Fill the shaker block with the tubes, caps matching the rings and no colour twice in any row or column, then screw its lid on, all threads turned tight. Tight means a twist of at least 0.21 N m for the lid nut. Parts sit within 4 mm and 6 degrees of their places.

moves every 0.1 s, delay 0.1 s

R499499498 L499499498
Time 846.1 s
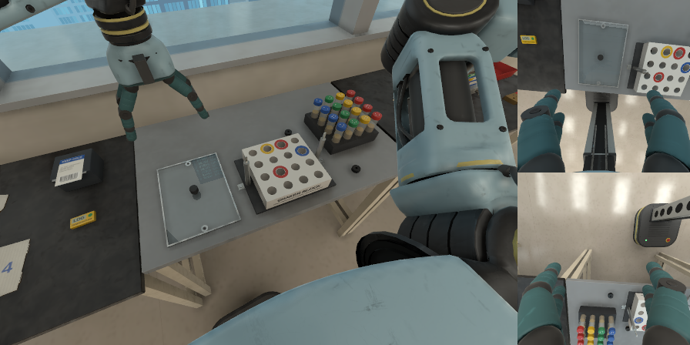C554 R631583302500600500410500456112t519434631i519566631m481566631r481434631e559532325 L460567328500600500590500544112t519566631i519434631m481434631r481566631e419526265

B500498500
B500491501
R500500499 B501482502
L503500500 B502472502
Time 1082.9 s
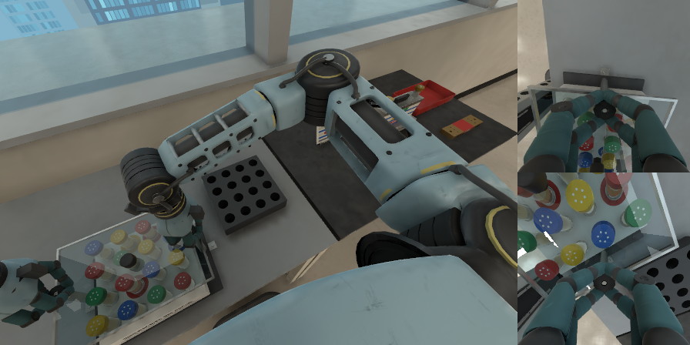C554 R463622294500600500516500599000t520498630i519505630m481507630r481494629e531553326 L403623263500600500456500590000t519505630i519494630m481496629r481509629e382559190

R502499499500571500500t499510495 L502498499500571500500
R502499499500571500500 L502499500500571501500
R502498499500571501500e498497499 L502498500500570500500
R502498499501571500500 L503498499500570500500
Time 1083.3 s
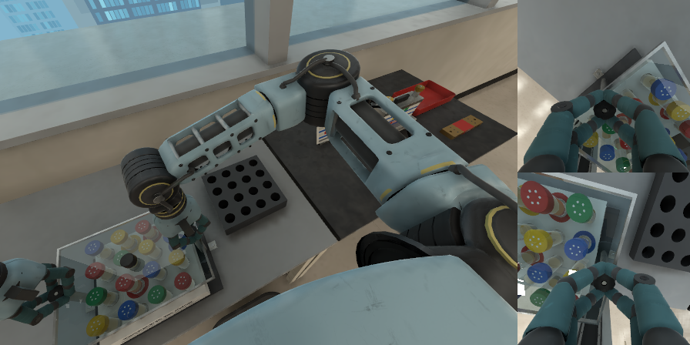C554 R463622294500600500583500556000t520498630i519505630m481507630r481494629e531553326 L403623263500600500536500593000t519505630i519494630m481496629r481509629e382560190

R502498498500570500500 L503498499500570500500
R501499498500570500500 L503499499500571500500
R501498498500570500500 L503499499500571500500
R501498498500571500500 L503498499500571500500
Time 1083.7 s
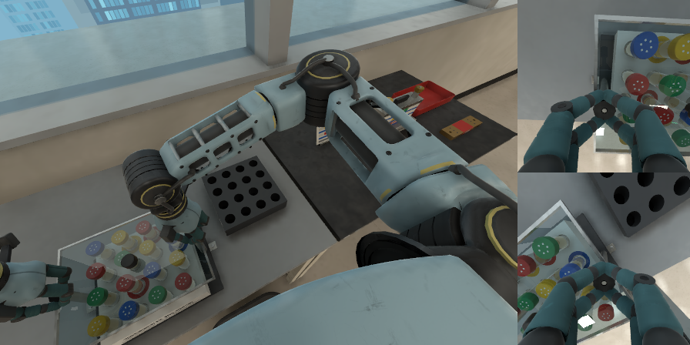C554 R463623294500600500598500478000t520498630i519505630m481507630r481494629e531553326 L403624263500600500592500539000t519505630i519494630m481496629r481508629e382560190

R501498498500571500500 L503498499500571500500
R501498498501571500500 L503498499500571500500r500485493
R501498498501571500500e498497499 L503499498500571499500
R501498498501571500500 L503499498500570499500
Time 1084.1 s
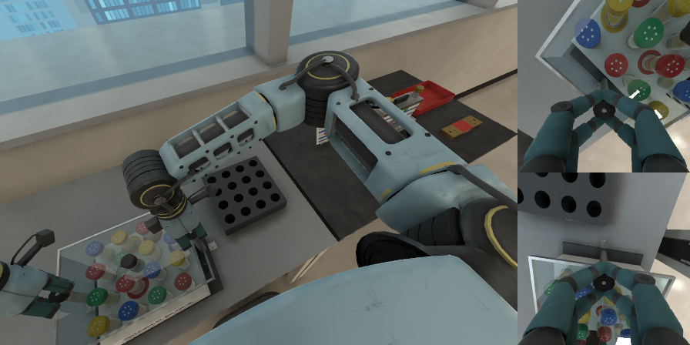C554 R463623294501600500551500414000t520498630i519505630m481506630r481494629e531553326 L403623263499600500591501460000t519505630i519494630m481496629r481508629e382560190

R501498499500571501500 L503498498500570500500
R501498499500570501500 L503498498500570500500
R501498499500570501500 L503499498500571500500
R501498499500567500500 L503499498499567500500e498499503
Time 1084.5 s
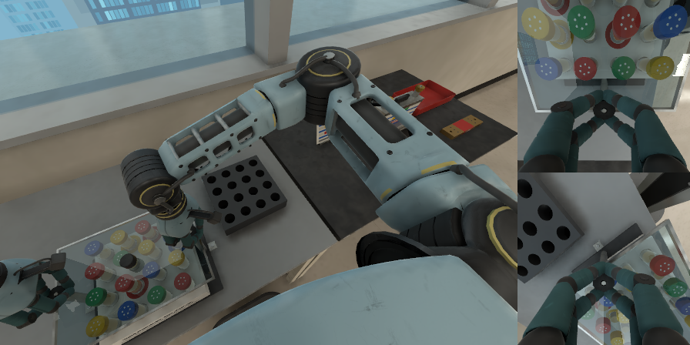C554 R463622294500600500472500404000t520498630i519505630m481506630r481494629e531552326 L403623263500600501534501406000t519505630i519494630m481496630r481508629e382560189

R501498499500548500500 L503499498499548500500
R501498499500526500500 L503498498499526500500
hold
L502498498500502500500
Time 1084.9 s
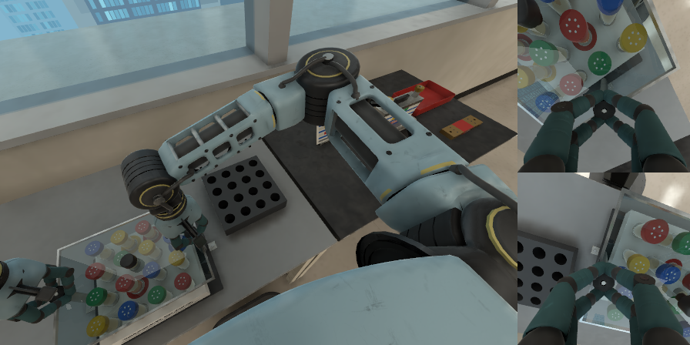C554 R463623294500600500428500430000t520498630i519505630m481506630r481494629e531552326 L403623263500600500482500402000t519505630i519494630m481496630r481508629e382560190

hold
hold
R501498499500496501500t499508495i500486492m500486492r500513493 L502499497500496500500t499491496i500516492m500513493r500487494
R501498499500489501500t499499498i500496497m500496497r500504498 L502499497500489500500t499499499i500506497m500503498r500496498
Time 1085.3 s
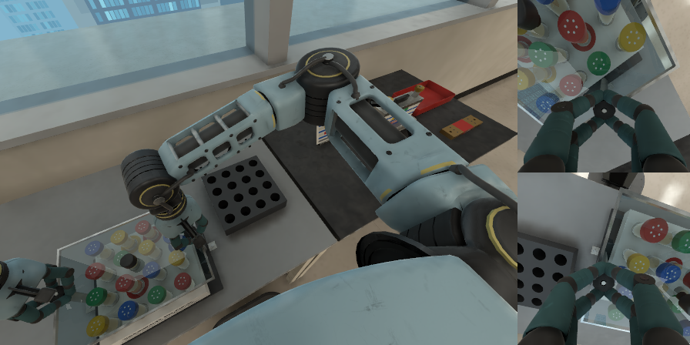C554 R463623294500600500428500431000t520498630i519505630m481506630r481494629e530552326 L403623263500600500481500402000t519505630i519494630m481496630r481508629e382560190

R501498499500470500500t499489501i500508501m500507501r500493501 L502498498500470500500t499508501i500494500m500492501r500505501
R501498499500451500500t499485501i500512501m500511501r500490501 L502499498500450500500t499511501i500490501m500488501r500509502
R501499499500436500500t499485502i500513502m500512502r500489502 L502499498500435500500t500512501i500488501m500488501r500510502
R502500499500430500500t499489501i500511501m500511501r500492501 L502499499500429500500t500507501i500489501m500490501r500509502
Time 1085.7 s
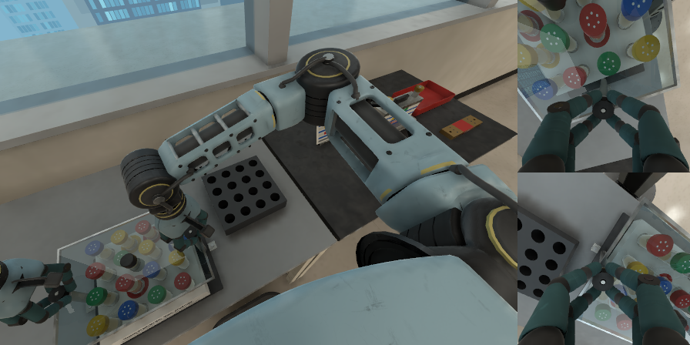C554 R463622294500600500457500410009t519487630i519512631m481512630r481487630e530552326 L403623263500600500518500402009t518513631i519488631m481487631r481513630e381560190

R502500500500428500500t499496500i500504500m500504500r500497500 L501499500500428500500t500502500i500492500m500496500r500504500
R502500500500428500500t499501500i500500499 L501499500500428500500i500499500m500499500r500501500
R501500500500428500500t500503500i500498500m500498500r500501500 L502500500500428500500i500502500m500502500r500499500
R501500499500428500500 L502499499500428500500
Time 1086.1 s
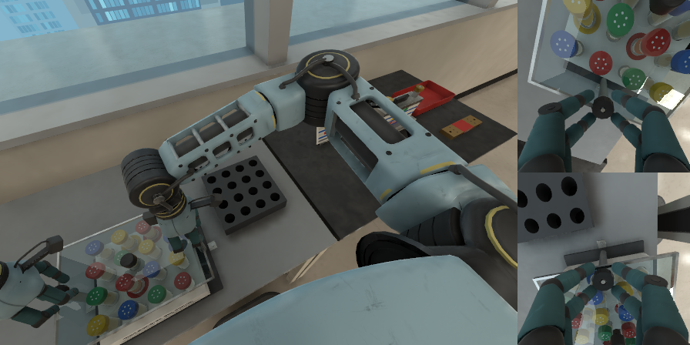C554 R463623294500600500537500407021t518481631i519518631m481518631r481482631e531553326 L403623263500600500584500446021t518518631i519480631m481481631r481518631e381560190

R501499499500428500500e500497500 L502499499500428500500i500502500
R502499499500429501500 L501499499500428500500
R502499500500429501500 L501499500500428500500
R502499500500428501500 L501499500500428500500
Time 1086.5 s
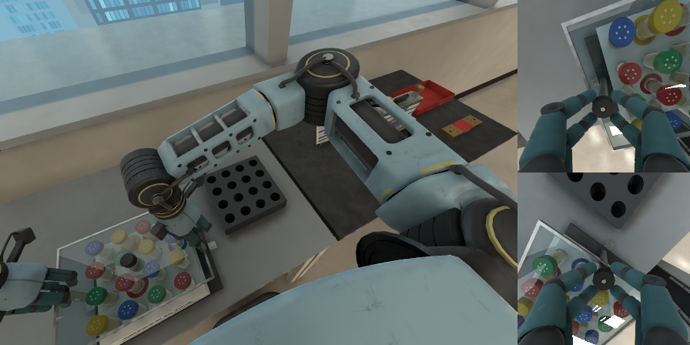C554 R463622294500600500593500464018t519483631i519517631m481517631r481483631e530552326 L403623263500600500596500526018t518517631i519483631m481483631r481517631e381560190

R501499500500428500500 L502499500500428500500
R501500499500428500500 L502500499500429501500
R501500499500428500500 L501499499500429501500
R502500499500428501500 L501499499500429501500
